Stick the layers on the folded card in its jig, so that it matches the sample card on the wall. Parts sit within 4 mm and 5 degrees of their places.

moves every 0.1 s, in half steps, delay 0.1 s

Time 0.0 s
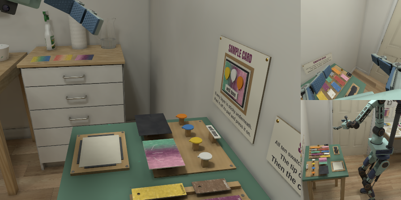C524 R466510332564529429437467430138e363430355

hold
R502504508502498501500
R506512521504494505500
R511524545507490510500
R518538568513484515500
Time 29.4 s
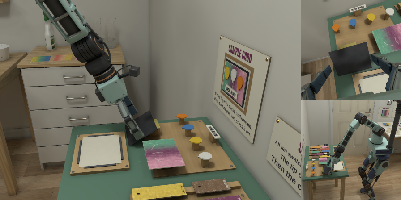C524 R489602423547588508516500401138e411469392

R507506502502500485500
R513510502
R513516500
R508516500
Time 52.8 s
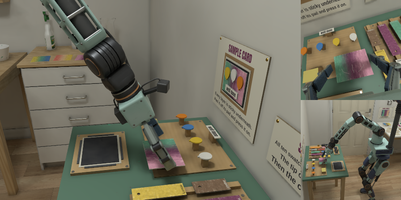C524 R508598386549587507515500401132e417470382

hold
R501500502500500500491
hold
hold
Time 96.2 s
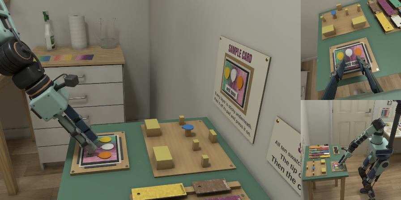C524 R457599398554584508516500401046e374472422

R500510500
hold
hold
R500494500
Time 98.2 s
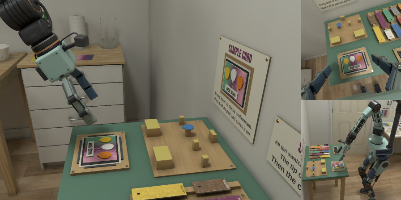C524 R462576399547588508516500401138e381441384

hold
hold
hold
R496506501501500502486
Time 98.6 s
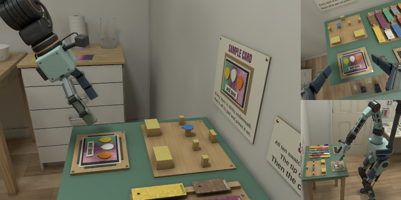C524 R462576399547588508516500401138e381441383

R496512501501500502467
R496518501
R497522503499500498460
R498526501499500498468
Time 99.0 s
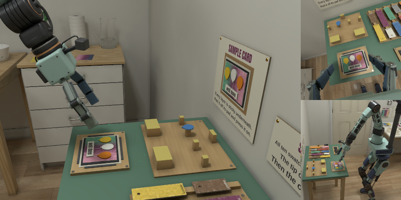C524 R461578399546588508516501401116e381443386

R501526502500500500463
R502528499500502500500
R501528502499500498472
R501532502499500498500
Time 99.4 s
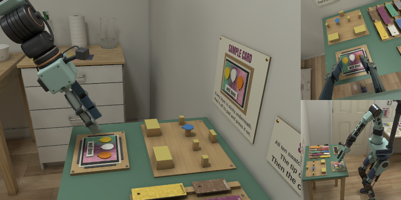C524 R461585399547588508516500401064e380451400

R502534501500500500464
R504536501e502542543
R504534501e500544544
R503536503e503542539
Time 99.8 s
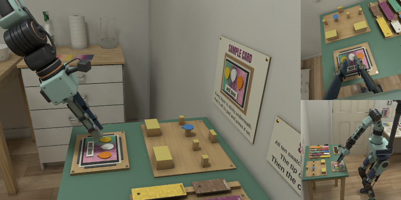C524 R461592400547588508516500401024e381460409

R502534501499502498500e505538532
R500526500e502528522
R498514501500500500500e502516514
R500506500e500510508
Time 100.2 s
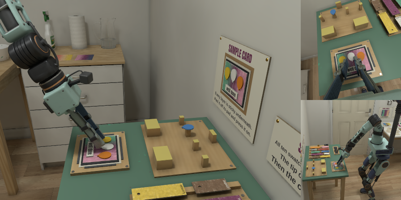C524 R462598400548588507515500401024e382465414

R500504500e501504504
hold
hold
hold
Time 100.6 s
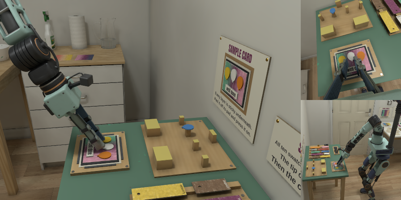C524 R462599400548588507515500401024e382466415

R500504500
R500508500
R500508500
R500506500
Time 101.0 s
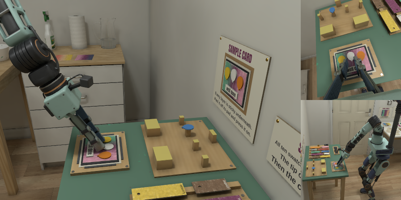C524 R462600400547588507515500401024e382467415

hold
R499504498
hold
R501504496
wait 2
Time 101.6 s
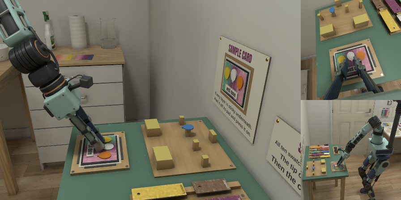C524 R462600400548588508516500401024e382468416

hold
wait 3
R501502496
hold
R501502496
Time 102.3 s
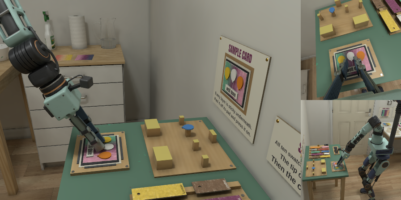C524 R462600399548588508516500401023e383468416

R501502496
hold
hold
hold
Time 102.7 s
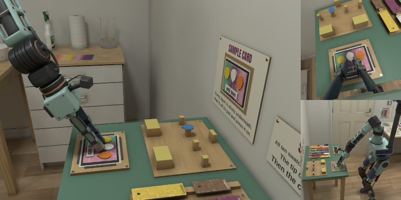C524 R462600399548588508516500401023e383468416

hold
hold
hold
R499504498
R500506500
R500508500
hold
hold
R500508500
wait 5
R500504500
R498498501
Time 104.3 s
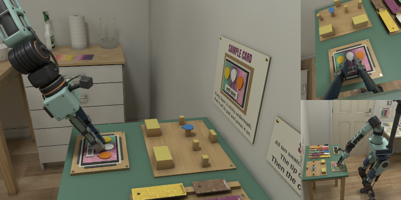C524 R462601399548588508516500401023e383468416

R493498498
R489498497
R489500499
R492500500
